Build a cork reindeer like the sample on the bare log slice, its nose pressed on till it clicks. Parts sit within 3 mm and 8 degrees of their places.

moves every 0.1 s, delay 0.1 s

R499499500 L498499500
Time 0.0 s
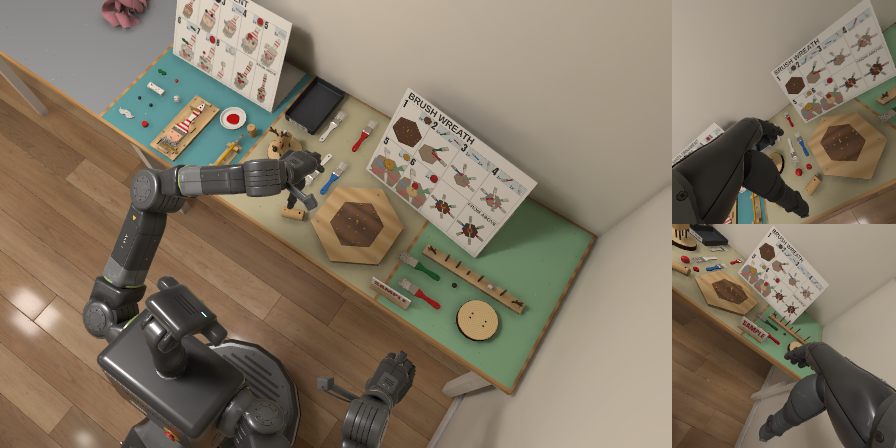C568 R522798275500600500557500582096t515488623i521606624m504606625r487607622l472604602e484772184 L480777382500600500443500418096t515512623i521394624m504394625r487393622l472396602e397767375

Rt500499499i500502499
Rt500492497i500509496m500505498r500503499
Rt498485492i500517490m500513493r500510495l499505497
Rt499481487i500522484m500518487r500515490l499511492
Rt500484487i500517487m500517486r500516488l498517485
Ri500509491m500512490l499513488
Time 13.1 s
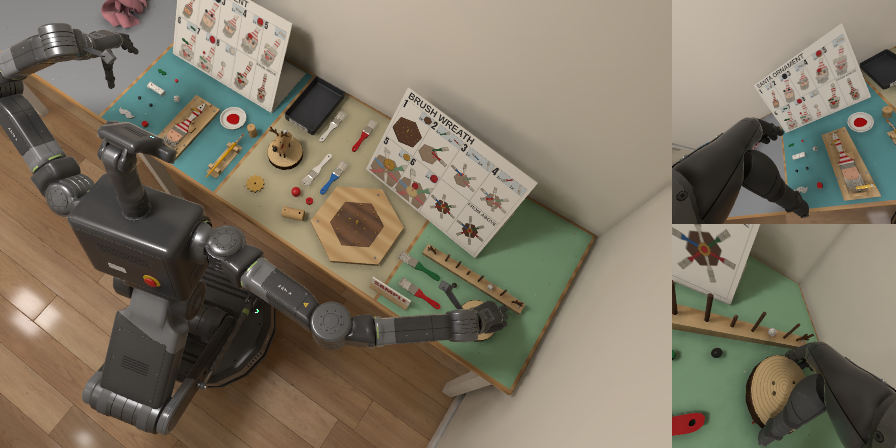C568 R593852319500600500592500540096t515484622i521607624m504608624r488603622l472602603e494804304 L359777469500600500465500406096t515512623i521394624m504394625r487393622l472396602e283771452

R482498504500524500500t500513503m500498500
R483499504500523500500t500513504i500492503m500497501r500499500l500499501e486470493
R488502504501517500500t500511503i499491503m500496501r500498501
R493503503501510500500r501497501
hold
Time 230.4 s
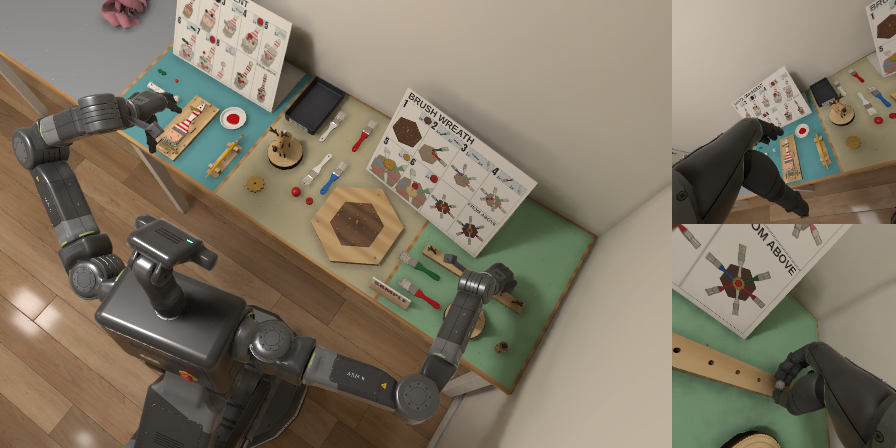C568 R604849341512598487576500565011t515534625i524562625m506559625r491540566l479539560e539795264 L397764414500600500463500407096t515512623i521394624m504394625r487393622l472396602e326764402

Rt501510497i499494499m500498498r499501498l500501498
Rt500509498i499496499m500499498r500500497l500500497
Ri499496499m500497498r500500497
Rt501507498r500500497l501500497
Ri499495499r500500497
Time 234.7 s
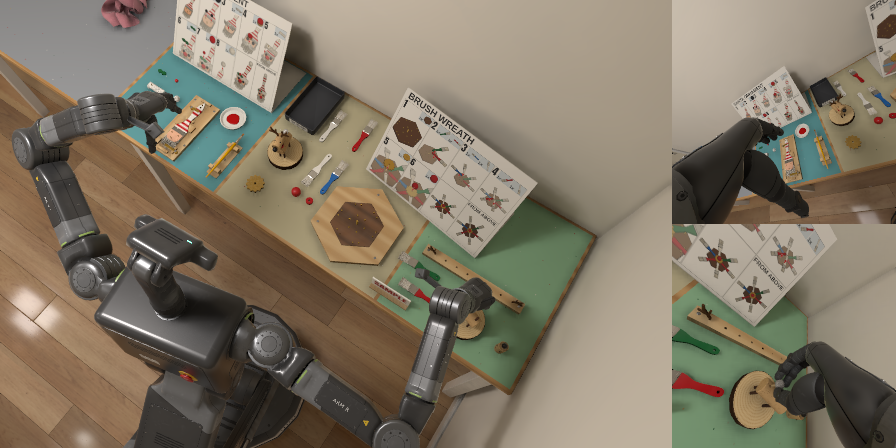C568 R582828324510598485576502565006t515537624i524560625m506557625r490543556l478541551e529794244 L397764414500600500463500407096t515512623i521394624m504394625r487393622l472396602e326764402

R499502500
R499502500
R499502500
R499502500
R499501500
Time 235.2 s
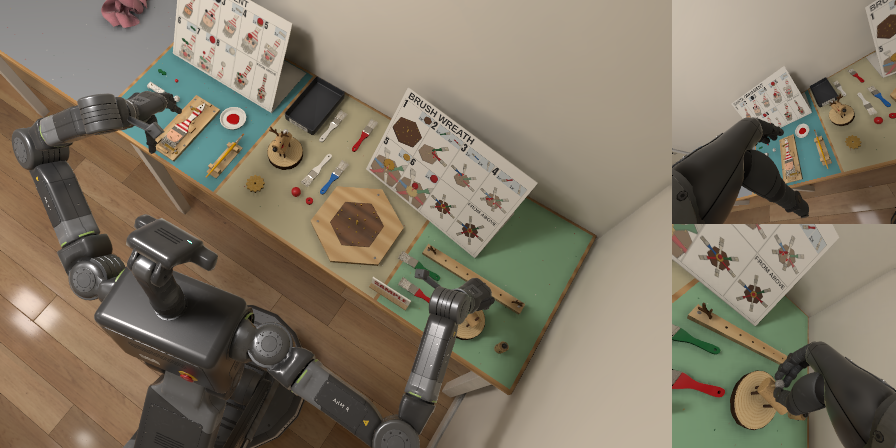C568 R582829324510598485576502565006t515537624i524560625m506557625r490543556l478541551e529794244 L397764414500600500463500407096t515512623i521394624m504394625r487393622l472396602e326764402

hold
hold
R499502500
R499506500
hold
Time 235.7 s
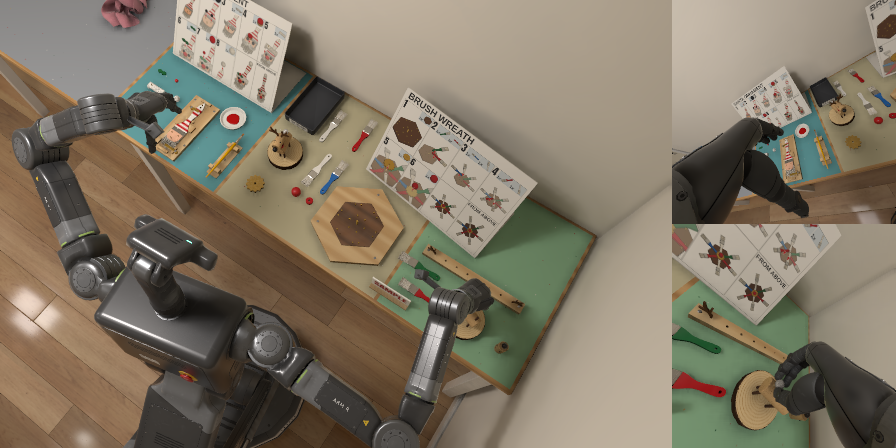C568 R582830324510598485576502565006t515537624i524560625m506557625r490543556l478541551e528794243 L397764414500600500463500407096t515512623i521394624m504394625r487393622l472396602e326764402

R499501500
hold
hold
Rt501505498i499496499m500499499
Rt499500500i500499500m500499500
Rt500499500i500501500m500501500
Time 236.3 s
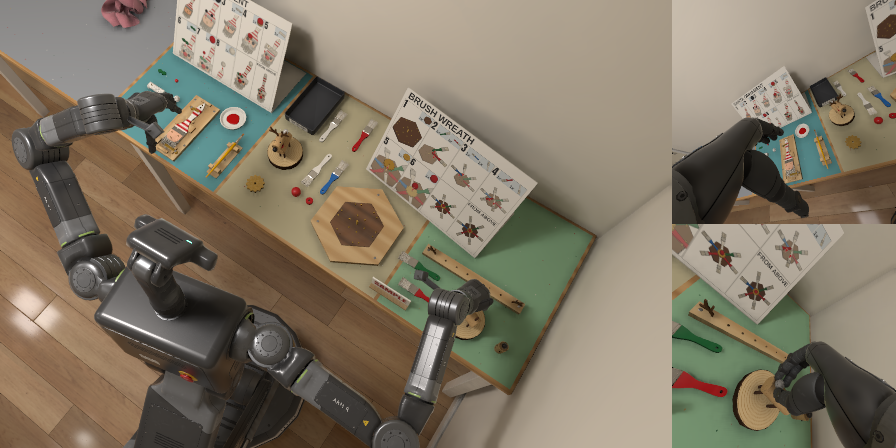C568 R582832324510598485576502565007t515536624i524560625m506557625r490543556l478541551e528794243 L397764414500600500463500407096t515512623i521394624m504394625r487393622l472396602e326764402

Rt500499500i500502500m500502500
Rt500499500i500503500m500503500
Rt500498500i500503500m500503500
Rt500494500i500505500m500506500r500498503l500500502
Ri500503500r500497504l500499503
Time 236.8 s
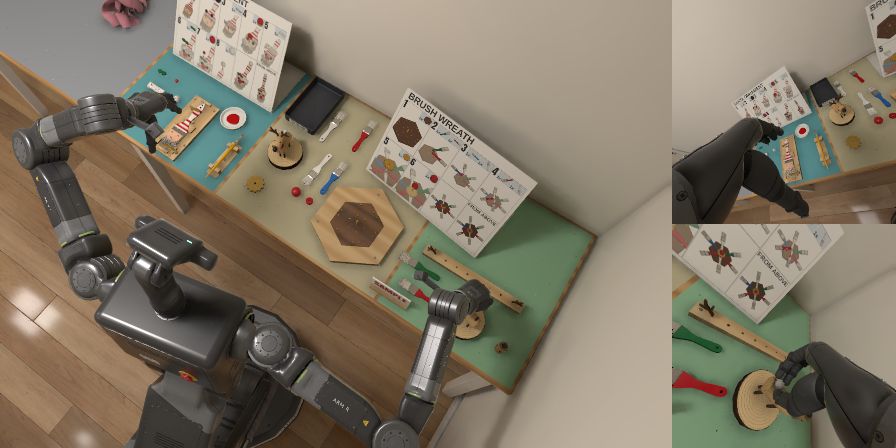C568 R582832324510598485576502565013t515534624i524563625m507560625r490543556l478541551e528794243 L397764414500600500463500407096t515512623i521394624m504394625r487393622l472396602e326764402

Ri500501500r500498506l501498506
Rr500500504
Rt500499500r500500503l500500503
Rm500501500r500500502l500500502
Rr500500502l500500502
Rr500500502
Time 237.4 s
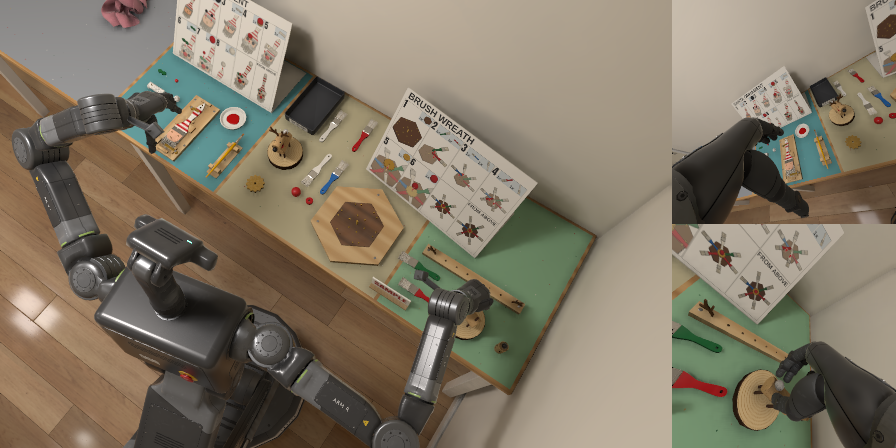C568 R582832324510598485576502565022t515528624i524566625m507566625r490540564l478540558e528794243 L397764414500600500463500407096t515512623i521394624m504394625r487393622l472396602e326764402

R499494500r500500502
R499486500
R499481500
R499481500
R499485500
hold
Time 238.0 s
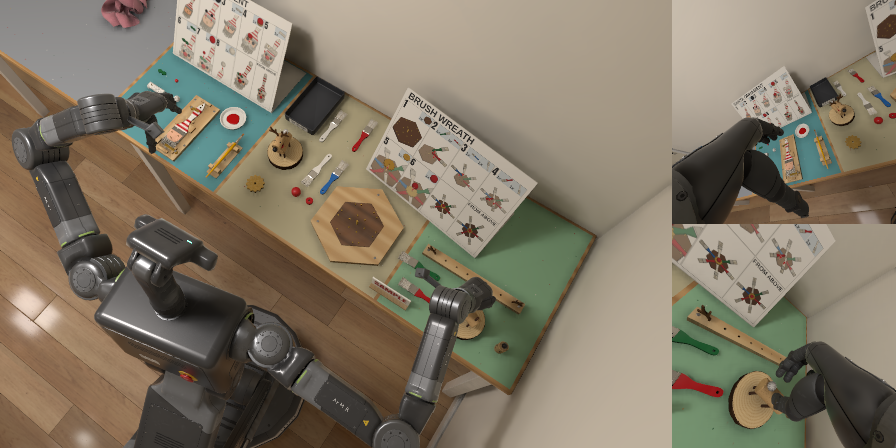C568 R582826324510598485576502565022t515528624i524566625m507566625r490540566l478540559e529794244 L397764414500600500463500407096t515512623i521394624m504394625r487393622l472396602e326764402

hold
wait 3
Rt500499501i499502501m500499500
Rt500490502i499512503m499493496
Rt500477502i497526502m498482478
Rt500467499i493532498m499480462
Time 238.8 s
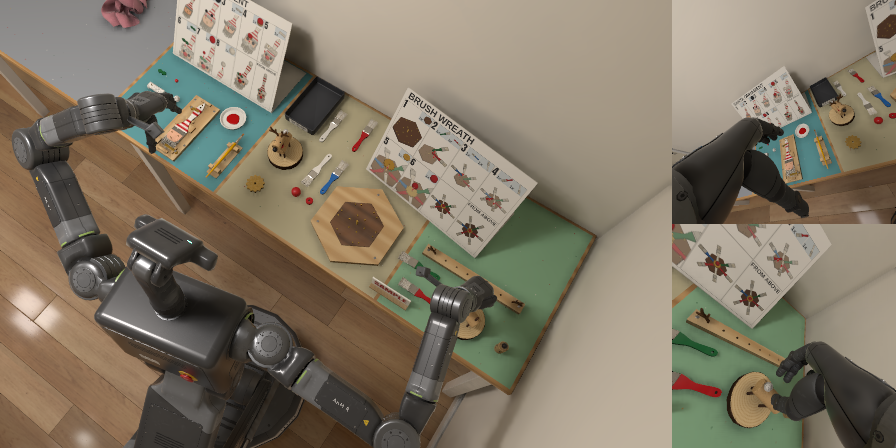C568 R582824324510598485576502565026t514525625i523570627m506564624r490540566l478540559e529794244 L397764414500600500463500407096t515512623i521394624m504394625r487393622l472396602e326764402

Rt500470497i493526496m502487462
Ri495514496m501496475
Rt501493498
Rm500500495
hold
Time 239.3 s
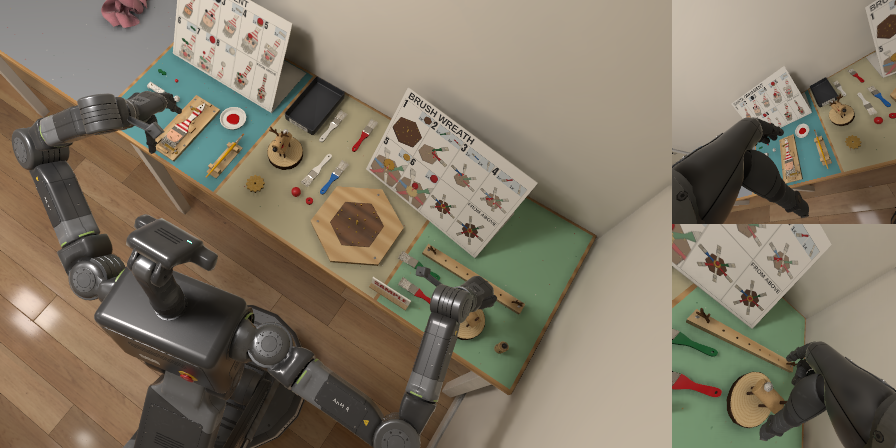C568 R582824324510598485576502565070t515489623i516605624m506543578r490540566l478540559e529794244 L397764414500600500463500407096t515512623i521394624m504394625r487393622l472396602e326764402

hold
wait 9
R490497507500497500500t500509501i500489502
R480496515500495500500t500515501i500484500
R469497525501491501500t500514498i500484495
R461498531501489502500t500512493i500487488e508504512
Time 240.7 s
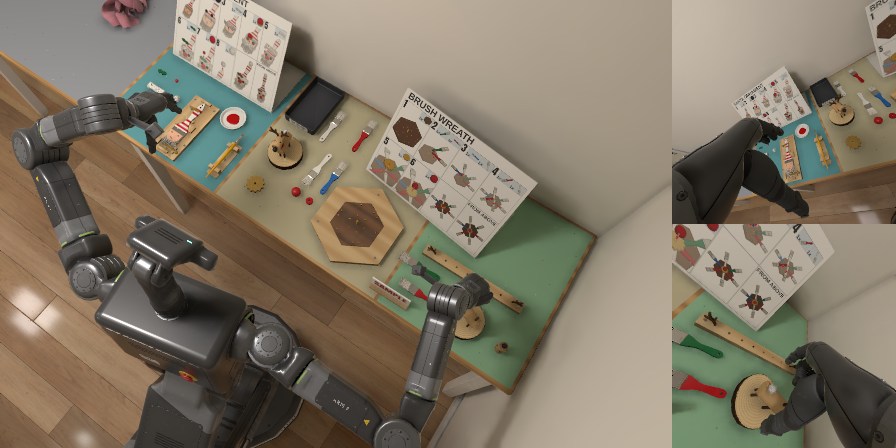C568 R578824327511598486574502568057t516497624i515595625m506543575r490540566l478540559e529794245 L397764414500600500463500407096t515512623i521394624m504394625r487393622l472396602e326764402

R456499535501488502500t500512485i500488485
R455498536501487502500t500510486i501490489
R455499536501487503500t501510490i501491495
R455499536501487503500t500505497i500501500
R454499536501487503500t501511497i502491497m500500498r500500498l501500499
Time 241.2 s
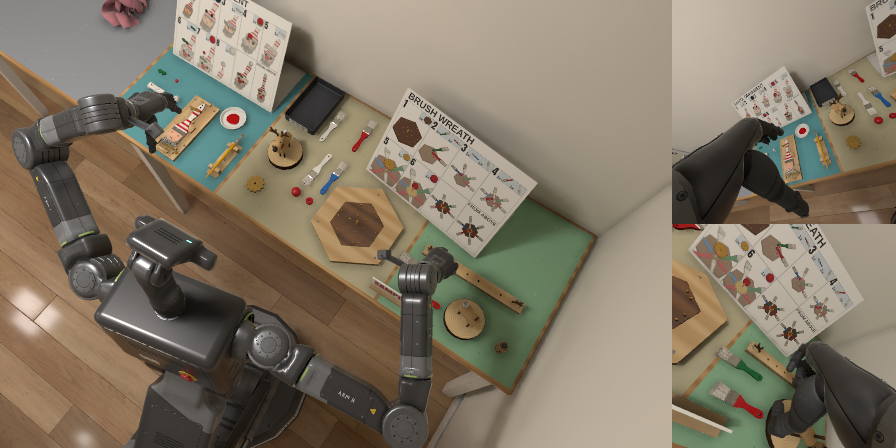C568 R557823344510599490558503582027t516516608i516574608m506543575r490540566l478540559e534794253 L397764414500600500463500407096t515512623i521394624m504394625r487393622l472396602e326764402

R454499535501487502500t500504499i500497499m500500499r499500500l500499501
R455498536501487502500r500500501
R456499535501487502500t500498500i500499500r500500501l500500501
R455499535501487503500t501506498i502491497m500500498r500500498l501501498
R455499535502488503500t501500500i500499500m500500501r500500499l501500500
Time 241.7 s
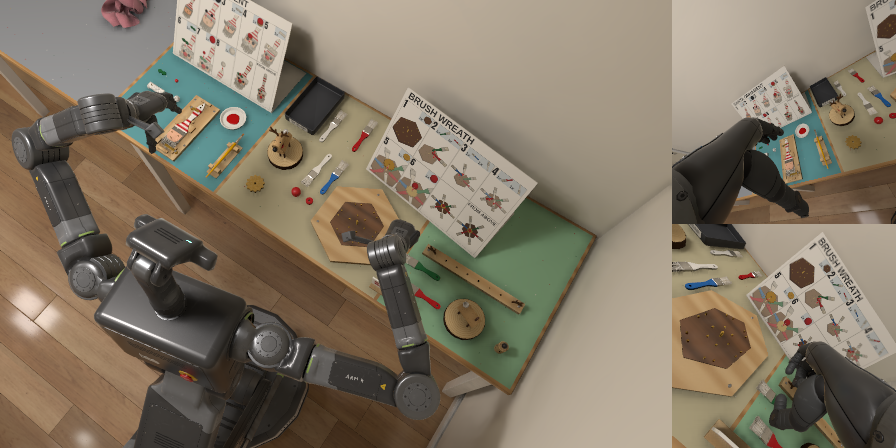C568 R537823361509599493540504592018t516523606i517570607m506543574r490540566l478539560e541793269 L397764414500600500463500407096t515512623i521394624m504394625r487393622l472396602e326764402

R455498536502488502500i499504501r500500501e507497543
R456498535501487502500t500497501e505496543
R456498535501487502500
R455499535501487502500
R455499535502487502500
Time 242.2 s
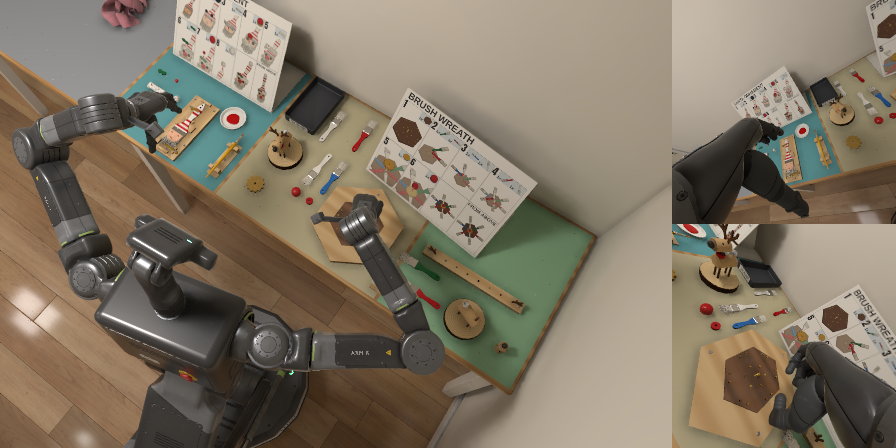C568 R512823381506600496516503599018t517523606i517570607m506543574r490540566l479539560e544792292 L397765414500600500463500407096t515512623i521394624m504394625r487393622l472396602e326764402

R455499535502487503500
R455499535502487503500e490498547
R456500535501488502500
R458505533501488502500
R463514528501489502500
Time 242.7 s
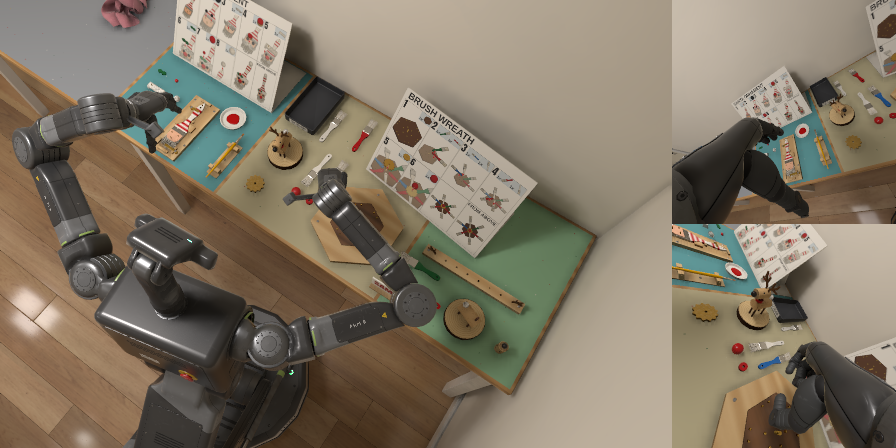C568 R490824400502600499493502600019t517523606i517571607m506543574r490540566l479539560e540791317 L397764414500600500463500407096t515512623i521394624m504394625r487393622l472396602e326764402

R475527519502493501500
R487539509502497501500
R496545502501499501500e500520499
R500544499e500518497
R501537499
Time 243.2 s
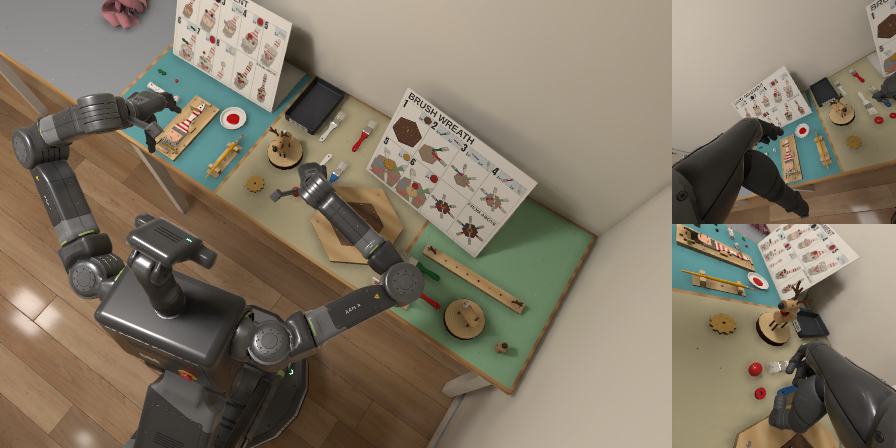C568 R478839409500600500482500598019t517523606i517571607m506543574r490540566l479539560e536799327 L397764414500600500463500407096t515512623i521394624m504394625r487393622l472396602e326764402

R500526499
R500514499
hold
hold
hold
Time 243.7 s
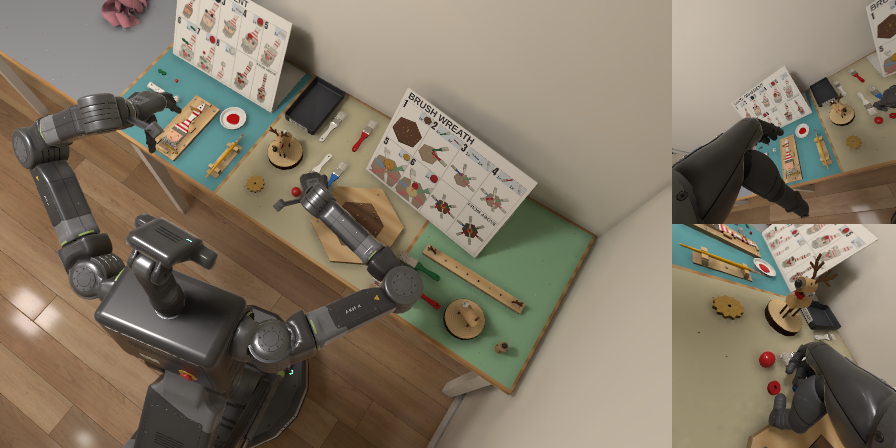C568 R478851409500600500482500598019t517523606i517571607m506543574r490540566l479539560e536804326 L397764414500600500463500407096t515512623i521394624m504394625r487393622l472396602e326764402

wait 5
R500499499
hold
hold
R500507499
R500513499
R500516499
R500512499
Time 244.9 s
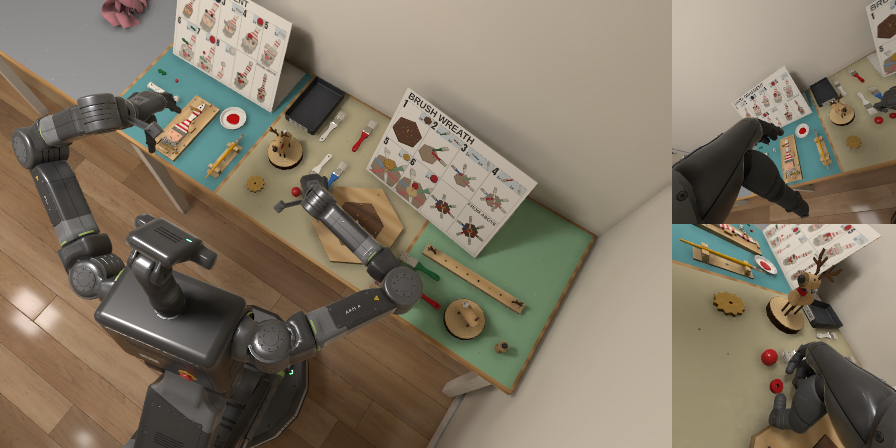C568 R479853409500600500482500598019t517523606i517571607m506543574r490540566l479539560e536806326 L397764414500600500463500407096t515512623i521394624m504394625r487393622l472396602e326764402

R500508499
hold
hold
Rt499500500
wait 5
R500501499
R500504499
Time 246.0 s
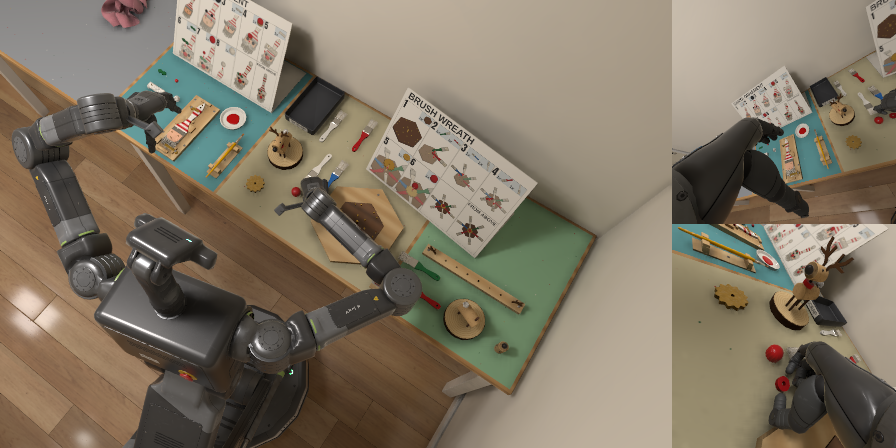C568 R479857409500600500482500598018t517523606i517571607m506543574r490540566l479539560e536807326 L397764414500600500463500407096t515512623i521394624m504394625r487393622l472396602e326764402

hold
Rt499500500
Ri500500501
hold
Rt499499501
Rt500504501i500496501
Rt500505500
Ri501495500
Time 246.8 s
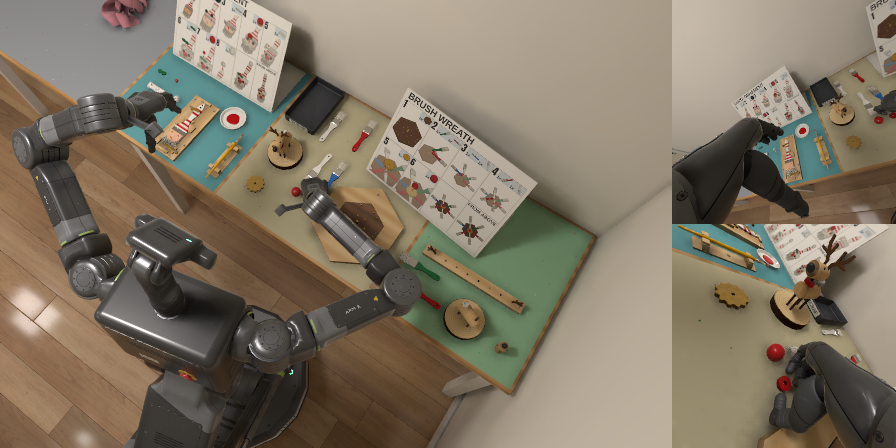C568 R479858409500600500482500598017t517524607i517570607m506543574r490540566l479539560e536808325 L397764414500600500463500407096t515512623i521394624m504394625r487393622l472396602e326764402

Ri501495500
Ri501495500
Rt500501500i500495500
Rt500502500i500496500
Rt501499500i500499500
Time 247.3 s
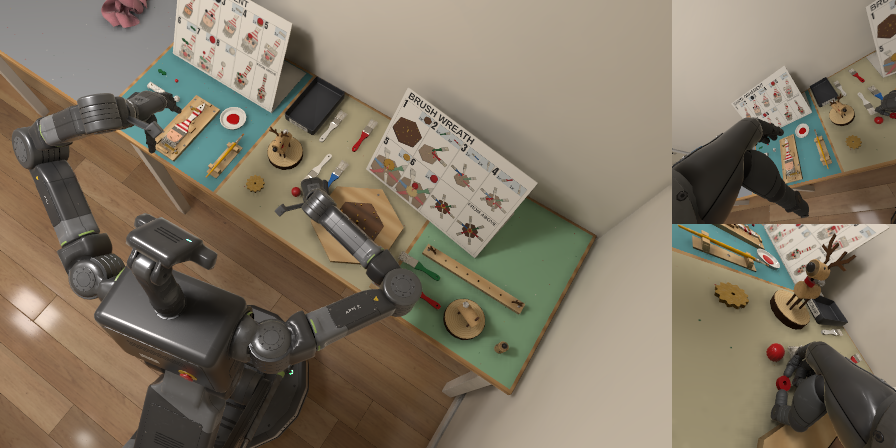C568 R479858409500600500482500598009t517529606i518563607m506543574r490540566l479539560e536808325 L397764414500600500463500407096t515512623i521394624m504394625r487393622l472396602e326764402

Rt501502499i501498499m500500498r500500498l500500498
Rm500500497r500500497l500500497
Rt500504499i500496499m500500497r500500497
Rm500500497r500500497l501500497
Rm500500497r500500497
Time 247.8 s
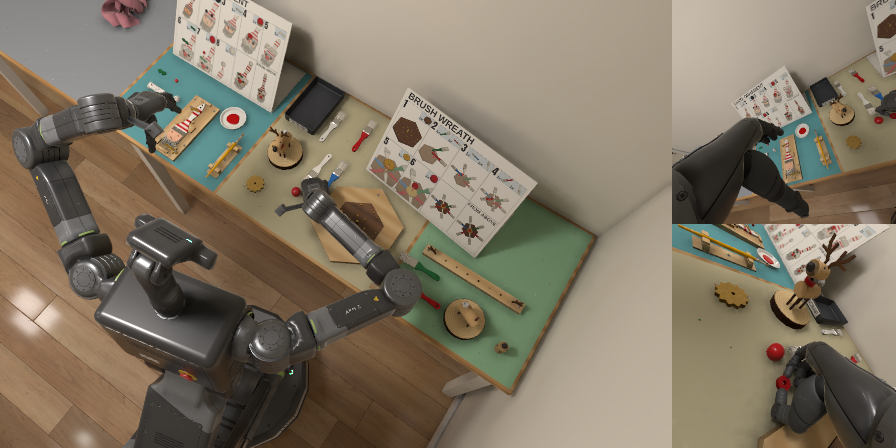C568 R479858409500600500482500598007t518530606i519562607m506543572r490540564l479539558e536808325 L397764414500600500463500407096t515512623i521394624m504394625r487393622l472396602e326764402

Rm500500497r500500497l501501498
Rm500500497r500500497l500501498
R500498499
R500490499m500500497r500501498l500501498
R500479499
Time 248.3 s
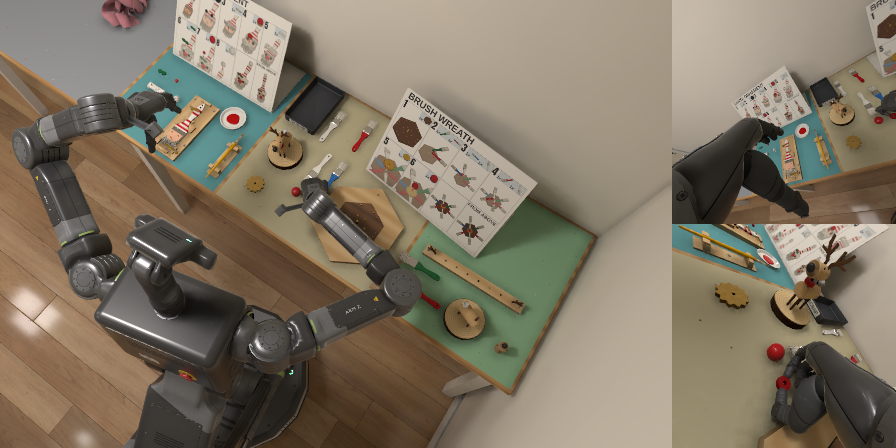C568 R479858409500600500482500598007t518531606i518562608m506543567r490540560l479540554e536808325 L397764414500600500463500407096t515512623i521394624m504394625r487393622l472396602e326764402

R499470500
R500467500i501495498m500501499r499501499e501482503
R500467500
R500467499
R499467499
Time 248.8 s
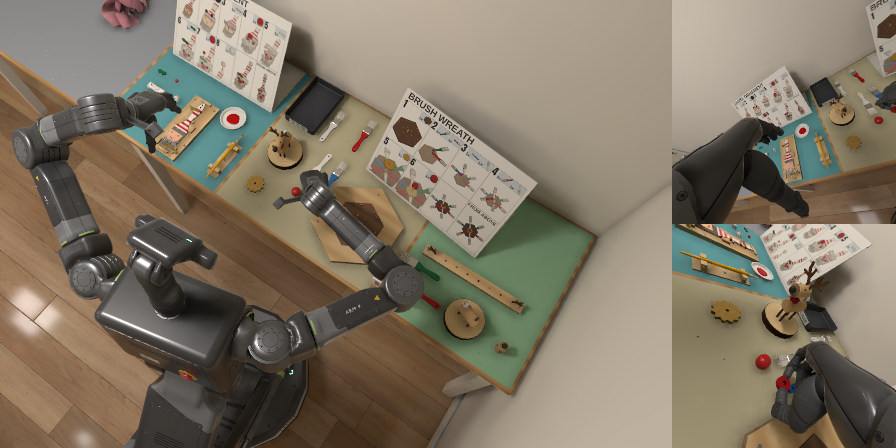C568 R479845409500600500482500598007t518531606i518562608m506544564r490541558l479541552e536801326 L397764414500600500463500407096t515512623i521394624m504394625r487393622l472396602e326764402

R500467499
R501466498
R504466496
R513469488500503500500
R524474480500505499500
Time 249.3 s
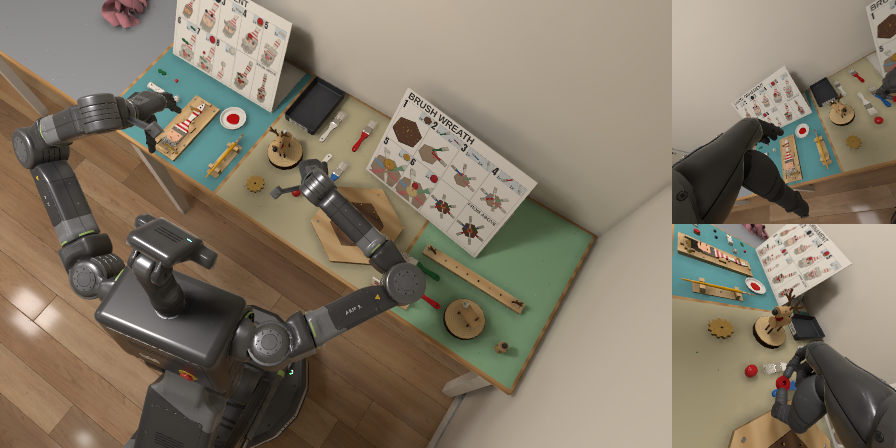C568 R479829408500600500482500598007t518531606i518562608m506544564r490542558l479541552e536794327 L397764414500600500463500407096t515512623i521394624m504394625r487393622l472396602e326764402

R535483470500507500500e514492461
R542493464500508500500e515497451
R546498460500509500500e514501443
R545499460500509500500e510504443
R546499461501510500500e505502442
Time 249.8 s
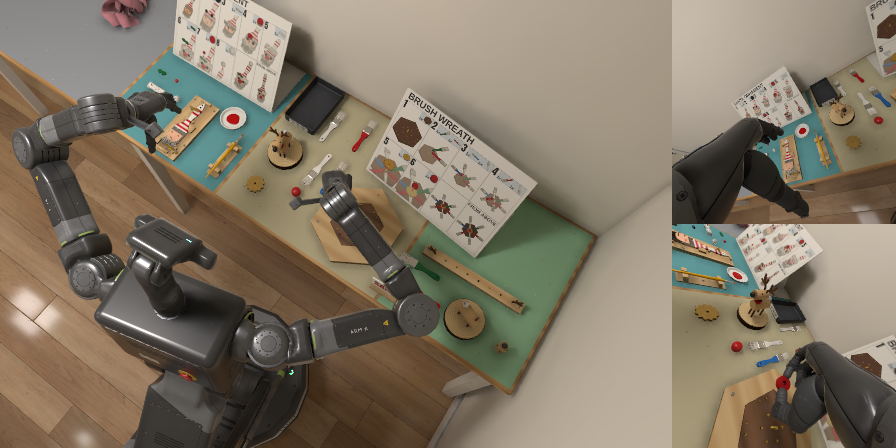C568 R497822394500600501494499600007t518531606i518562608m506544564r490542558l479541552e543792306 L397764414500600500463500407096t515512623i521394624m504394625r487393622l472396602e326764402

R544499461500509499500
R544499461500509499500
R545499461500509500500
R546499461500510500500
R545499461500509500500
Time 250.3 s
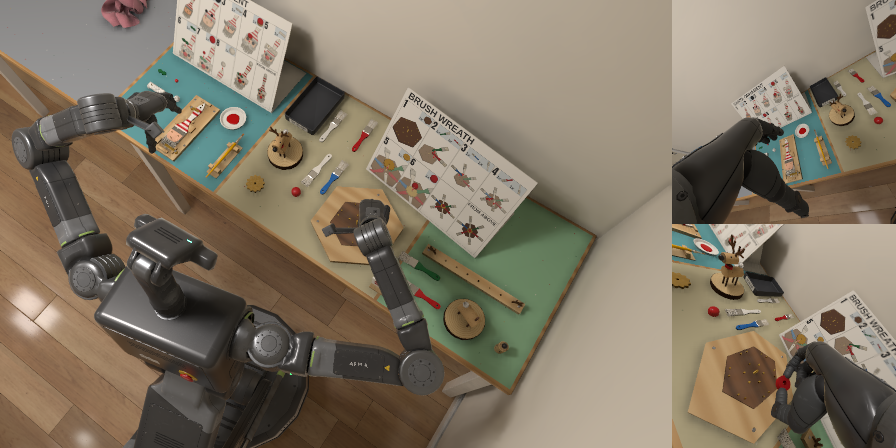C568 R518822376501600502509498600007t518531606i518562608m506544564r490542558l479541552e543793277 L397764414500600500463500407096t515512623i521394624m504394625r487393622l472396602e326764402

R545499461500509500500
R545499460500509500500
R545498461501510499500t499502499r500501499
R546499461501510499500e482502466
R545499462500509499500e484505472
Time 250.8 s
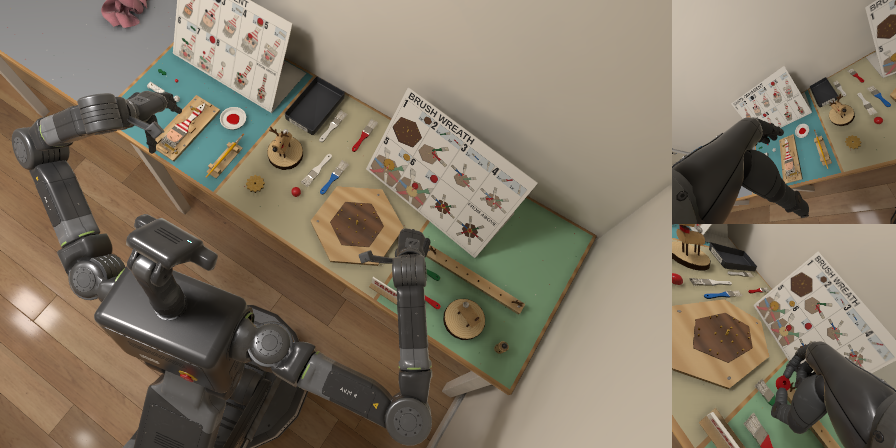C568 R541822356501600502525498597007t518531606i518562608m506544564r490542558l479541552e534793253 L397764414500600500463500407096t515512623i521394624m504394625r487393622l472396602e326764402

R545499461500509500500
R544499462500509500500
R544499462500509499500
R544498462500510499500
R544499461500510499500e492503490
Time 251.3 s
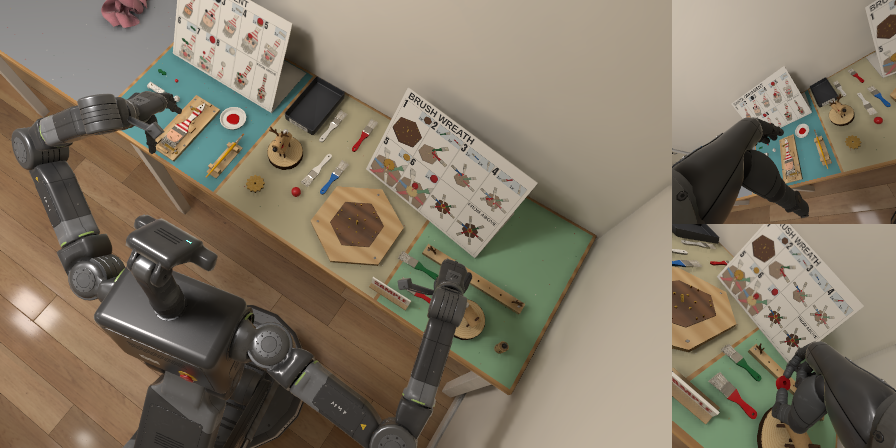C568 R567822334502600503542496591007t517531606i518562608m506544564r490542557l479541552e527794241 L397764414500600500463500407096t515512623i521394624m504394625r487393622l472396602e326764402

R544499462501509500500
R541500465501508500500
R529506475500506499500
R516511485499504499500
R506509494
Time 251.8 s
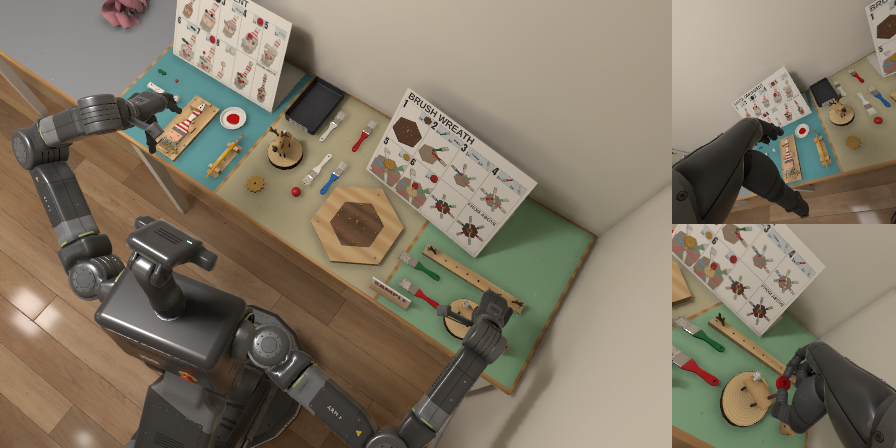C568 R587822317502600504554495584007t517531606i518562608m506544564r490542557l479541552e524794238 L397764414500600500463500407096t515512623i521394624m504394625r487393622l472396602e326764402

hold
hold
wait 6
R499499501
R499499502
hold
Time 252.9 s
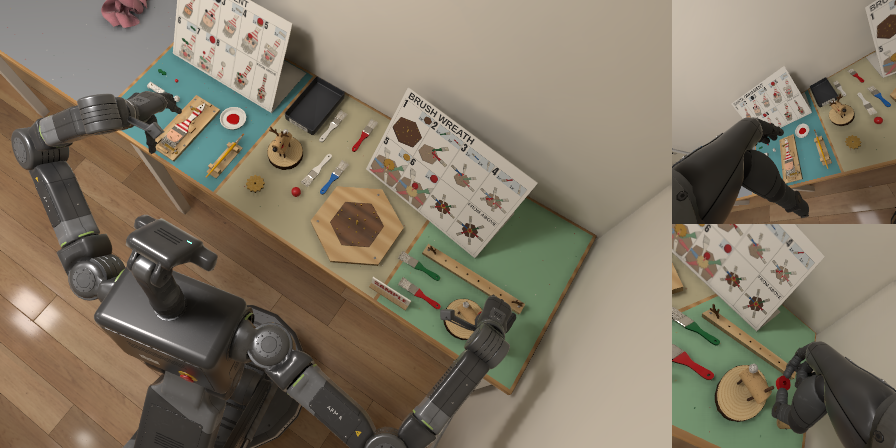C568 R590825314503600503556496583007t517531606i518562608m506544564r490542557l479541552e524794237 L397764414500600500463500407096t515512623i521394624m504394625r487393622l472396602e326764402

hold
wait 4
R497504499501500500500
R496510498
R497511498501500500500
R498507500
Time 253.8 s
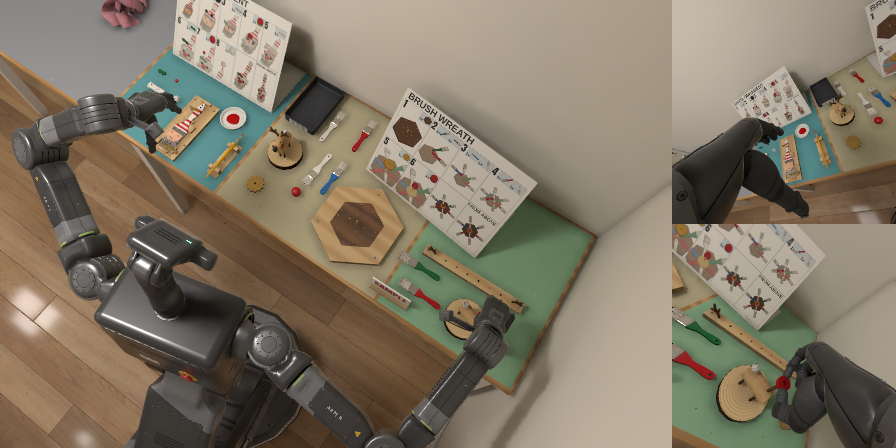C568 R589828314503600504556495583007t517531606i518562608m506544564r490542557l479541552e523795237 L397764414500600500463500407096t515512623i521394624m504394625r487393622l472396602e326764402

R499504500
R499503501
R499502500
R499502500
hold
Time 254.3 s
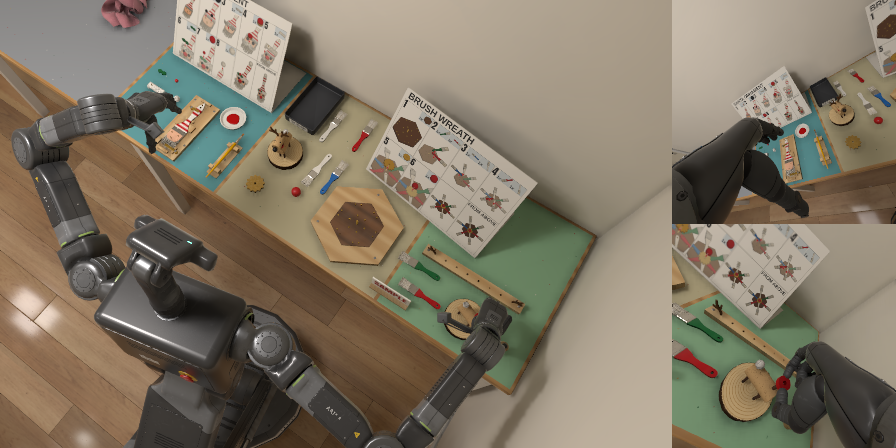C568 R589831314503600505556494583007t517531606i518562608m506544564r490542557l479541552e522795236 L397764414500600500463500407096t515512623i521394624m504394625r487393622l472396602e326764402

hold
hold
R499502500
R499506500
R499508500
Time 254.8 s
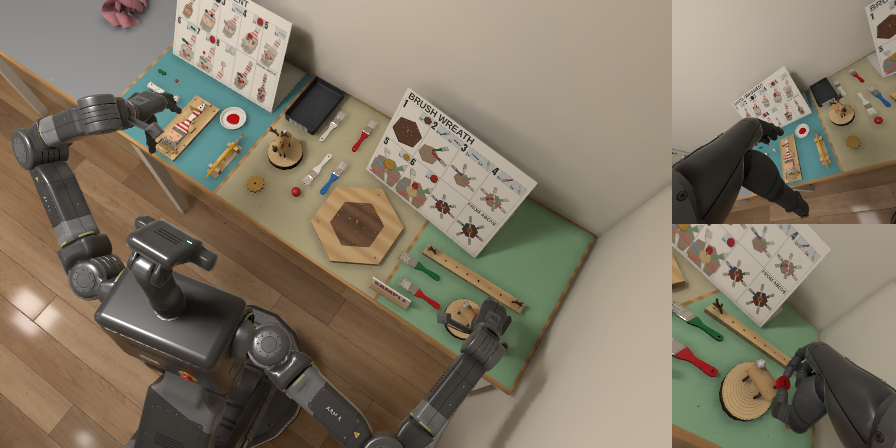C568 R589832314503600505556495583007t517531606i518562608m506544564r490542557l479541552e522795236 L397764414500600500463500407096t515512623i521394624m504394625r487393622l472396602e326764402

R499507501
R499507501
R499506500
R499503500
hold
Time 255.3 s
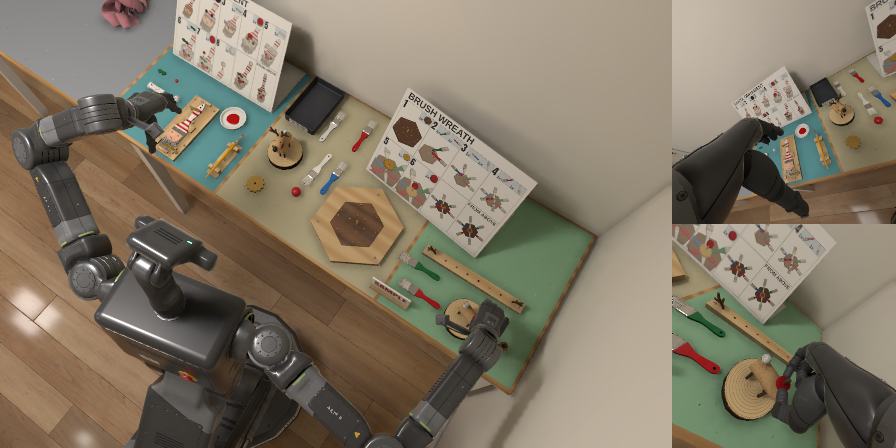C568 R589836314503600505556495583007t517531606i518562608m506544564r490542557l479541552e522795235 L397764414500600500463500407096t515512623i521394624m504394625r487393622l472396602e326764402

hold
hold
hold
Rt500501500i501497499
Rt501500500i500499500
Rt500499500i500501500
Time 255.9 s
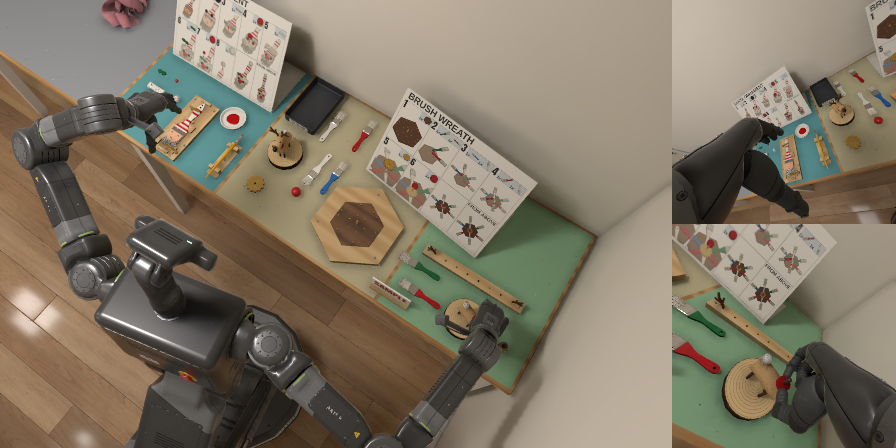C568 R589836314503600505556495583007t517531607i518562608m506544564r490542557l479541552e522795235 L397764414500600500463500407096t515512623i521394624m504394625r487393622l472396602e326764402

Rt500498500i500502500
Rt499497500i499502499
Rt499497500i499503499
Rt499496500i499506500m500499504r500498502l500499502
Rm500500506r500499504l500499503
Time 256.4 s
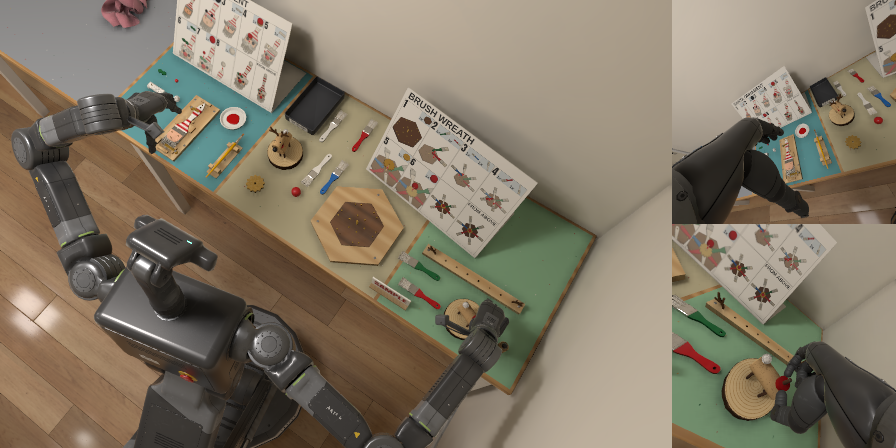C568 R589836314503600505556495583012t517527607i517565608m506544564r490542557l479541552e522795235 L397764414500600500463500407096t515512623i521394624m504394625r487393622l472396602e326764402

Rm500500506
Rm500500505r500500502
Rm500500504r500500502l500500502
Rr500500502
Ri500499500r500500502l500500502
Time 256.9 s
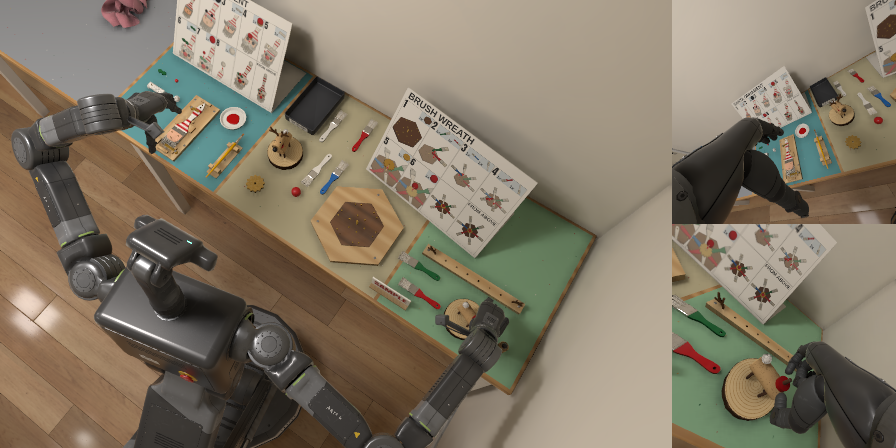C568 R589836314503600505556495583017t516524607i517570608m506543573r490541562l478540556e522795235 L397764414500600500463500407096t515512623i521394624m504394625r487393622l472396602e326764402

Rm500500501r500500502l500500502
R499495500r500500502e500504500
R499487500r500500502
R499481500l501500501
R500480500r500499501
R500485500
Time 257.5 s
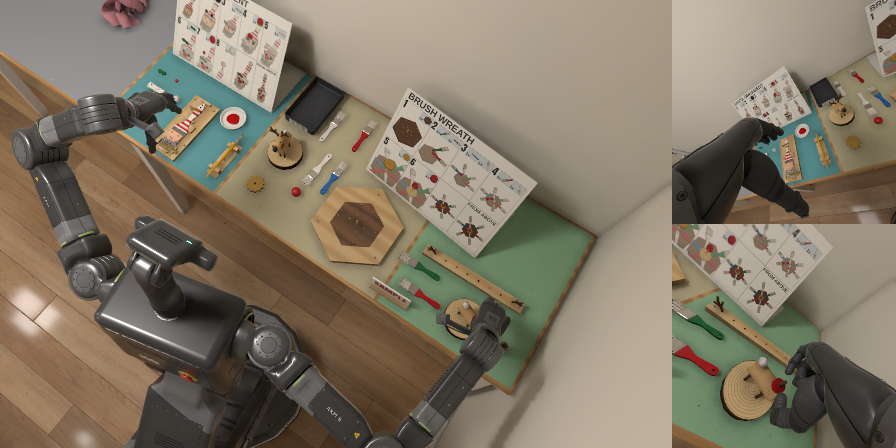C568 R589832314503600505556494583017t516524607i517569608m506544574r490541565l478540559e522796236 L397764414500600500463500407096t515512623i521394624m504394625r487393622l472396602e326764402

Rl500499501
hold
hold
Rt501499501i500501502
Rt501494508i498508510
Rt501482516i498522516
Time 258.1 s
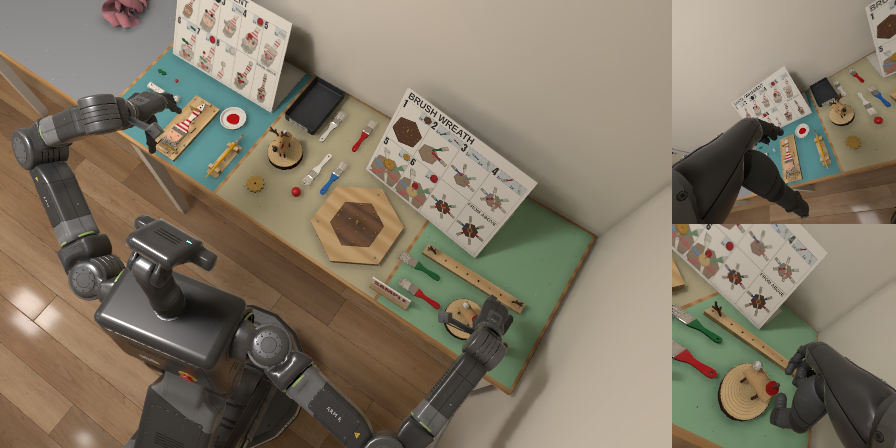C568 R589829314503600505556495583017t516524607i517569608m506544574r490540566l478539560e522795236 L397764414500600500463500407096t515512623i521394624m504394625r487393622l472396602e326764402

Rt500471515i499529513
Rt501472507i501522505
Rt498482500i501513499
hold
hold
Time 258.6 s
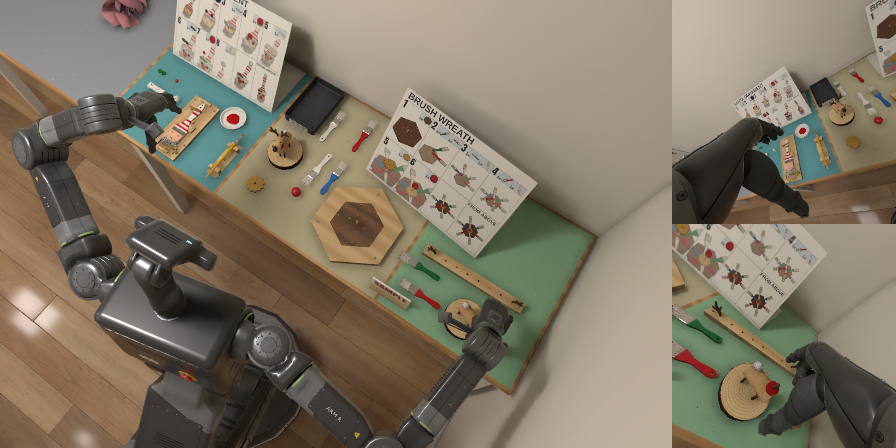C568 R589829314503600505556495583069t517489624i515604624m506544574r490540566l478539560e522795236 L397764414500600500463500407096t515512623i521394624m504394625r487393622l472396602e326764402

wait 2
R499495500t500505501i500495501
R499491500500500499500t500510501i500489501
R500488500500499498500t499513501i499488501
R501489499499497497500t499513500
R502490498499496495500t500512500i500492499
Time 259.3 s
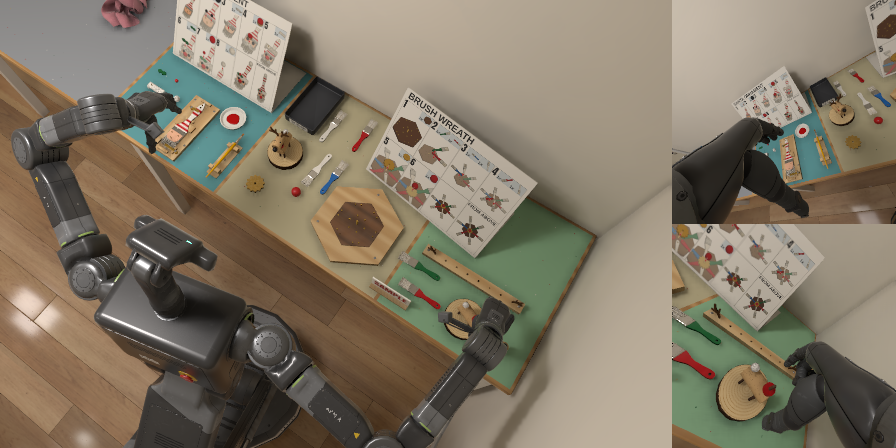C568 R589826314504600505555494583052t515500625i515591626m506544574r490540566l478539560e523795236 L397764414500600500463500407096t515512623i521394624m504394625r487393622l472396602e326764402

R502491497499495494500t500512500i500491500
R502492496498494493500t500512500i500490500
R503493495498493491500t500511500i500489500
R504495495498492490500t500500499i500497500
R505497495498491489500t501509498i501489498m500500499r500500499l501501499
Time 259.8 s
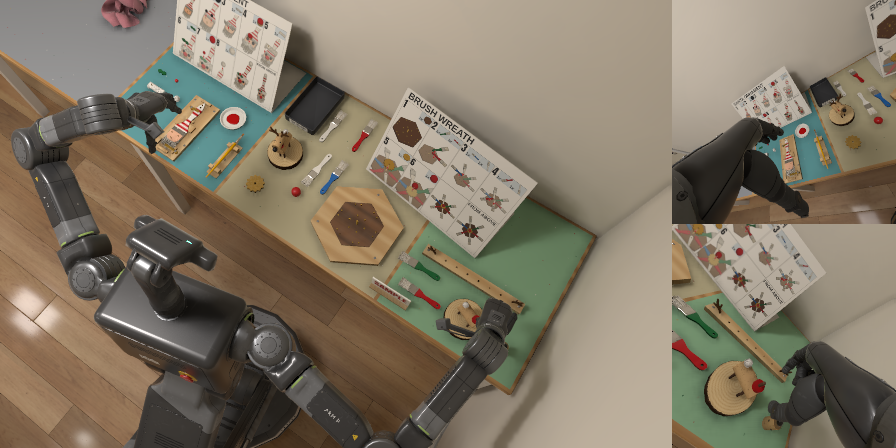C568 R591822312516599503545490589027t515518624i515577626m506544574r490540566l478539560e522795235 L397764414500600500463500407096t515512623i521394624m504394625r487393622l472396602e326764402

R505498495497491488500t500499500i500496500m501500500r500501500
R505498494497491487500t500502501i500497500m500500501
R505499493498490487500t500506500i500493499m499500500
R505499493498490488500t502522495i503479494m500500497r500500497l500500498e494510495
R505500493497490488500t500502500i500499500m500500499r500499500l500499500e494509495
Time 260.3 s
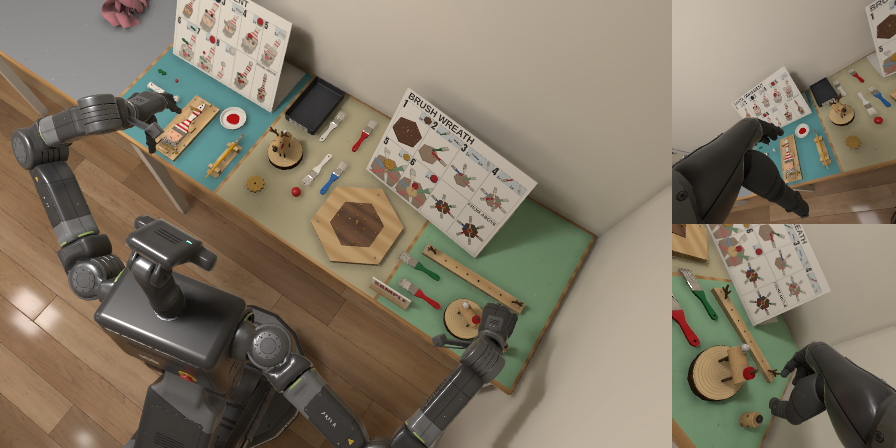C568 R595822309535594503529486595021t515521624i515570625m506543574r490541566l479540559e519797233 L397764414500600500463500407096t515512623i521394624m504394625r487393622l472396602e326764402

R505500494497490487500t499493501i498509502m500500501l500499501
R505499494497490487500i498513503r500500502
R505500493497489487500
R506501491497488485500
R508503490497487483500
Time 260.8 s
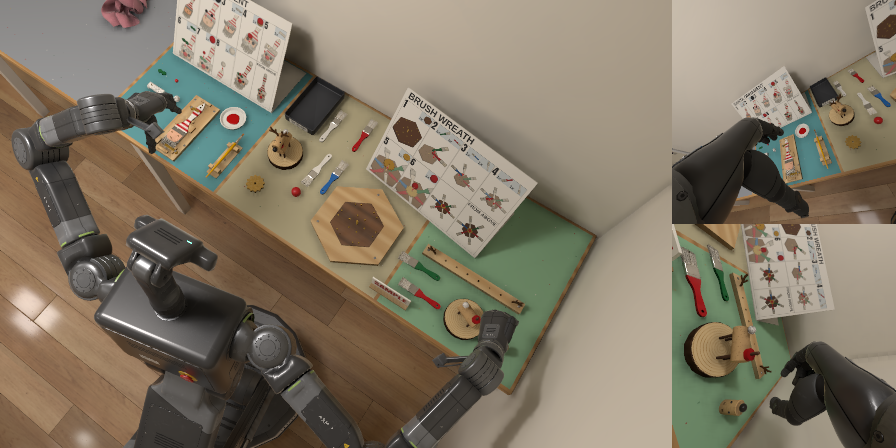C568 R599822305556583507506488599021t515522624i515572625m506543574r490540566l479539560e516800230 L397764414500600500463500407096t515512623i521394624m504394625r487393622l472396602e326764402

R510507488496485480500
R511512488496483479500
R510521489496484481500
R507529492496488485500
R504529496498493491500
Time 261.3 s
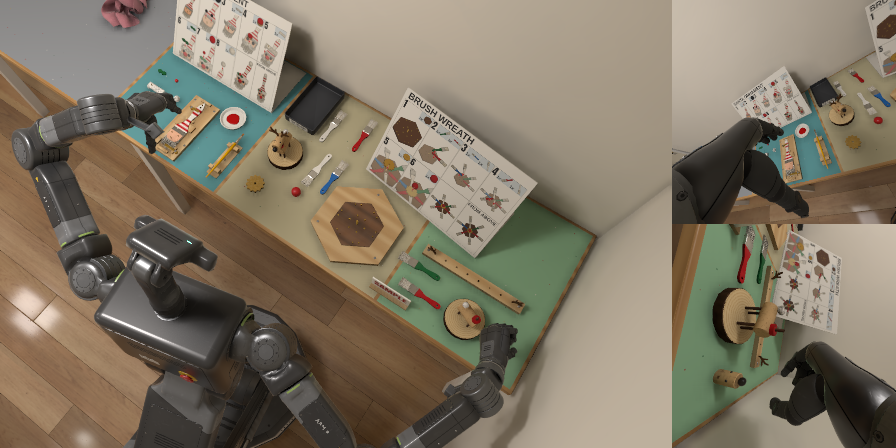C568 R605828300576561520477497597021t515521624i515572626m506543574r490540566l479539560e512810228 L397764414500600500463500407096t515512623i521394624m504394625r487393622l472396602e326764402

R501523499
R499513500
hold
hold
hold
